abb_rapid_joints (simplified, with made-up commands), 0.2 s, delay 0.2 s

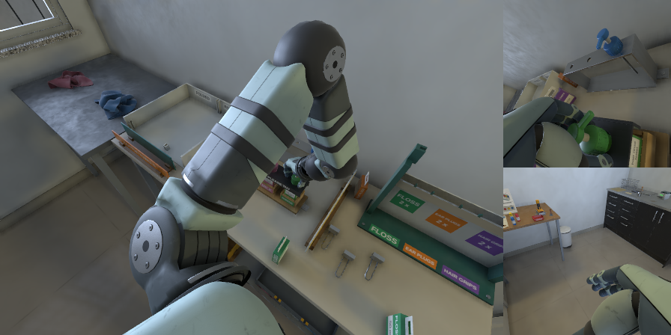R joints 168 8 18 93 83 -34 83, 468 -373 1324, 64 -26 -73, -57 -79 -21, 81, tips 13 -10 103, 18 89 104, 3 90 105, -11 90 102. L joints 130 14 10 116 50 2 63, 443 355 945, -1 0 -100, -27 -96 1, 34, tips 13 -16 104, 18 -62 105, 3 -62 106, -10 -63 102. Torso joints 788. Base. Head 58 50. Camera 95 66 1517, 34 55 -77, 85 -53 0
T_ROB_R: MoveAbsJ [167.5,7.6,17.7,92.6,83.4,-33.9,83.4], v10, fine, tool0;
T_ROB_R: g_MoveTo 80.6;
T_ROB_R: Set_thumb [12.5,-10.3,103.3];
T_ROB_R: Set_index [17.8,89.0,104.3];
T_ROB_R: Set_middle [3.3,89.6,105.3];
T_ROB_R: Set_ring [-10.6,89.9,102.2];
T_ROB_L: MoveAbsJ [129.6,13.5,10.1,116.4,50.2,2.4,63.1], v10, fine, tool0;
T_ROB_L: g_MoveTo 34.1;
T_ROB_L: Set_thumb [12.8,-15.8,104.4];
T_ROB_L: Set_index [17.8,-62.5,105.3];
T_ROB_L: Set_middle [3.1,-62.5,105.5];
T_ROB_L: Set_ring [-10.4,-63.4,102.2];
Set_torso [787.7];
Set_base [0.0,0.0,0.0];
Set_head [58.1,50.0];

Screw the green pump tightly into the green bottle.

T_ROB_R: MoveAbsJ [167.5,7.6,17.7,92.5,83.4,-33.9,83.4], v10, fine, tool0;
T_ROB_L: MoveAbsJ [129.7,13.7,9.9,116.3,49.8,2.8,62.0], v20, fine, tool0;
T_ROB_L: g_MoveTo 26.5;
T_ROB_L: Set_thumb [12.8,-20.6,104.4];
T_ROB_L: Set_index [18.1,-57.5,105.3];
T_ROB_L: Set_middle [3.2,-56.9,105.5];
T_ROB_L: Set_ring [-10.4,-58.4,102.2];
Set_base [0.0,-0.1,0.0];
